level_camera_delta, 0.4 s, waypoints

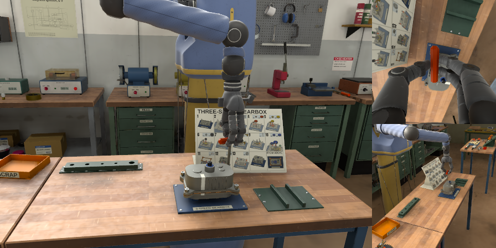R 168 355 934, 3 100 -5, 27 -5 -96, 12, tips 0 -17 176, 15 17 178, -15 18 177. Base. Camera 552, 1 31 95, 100 -2 0

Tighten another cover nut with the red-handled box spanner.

R499497499500498500488t500525488i500484494m500477490
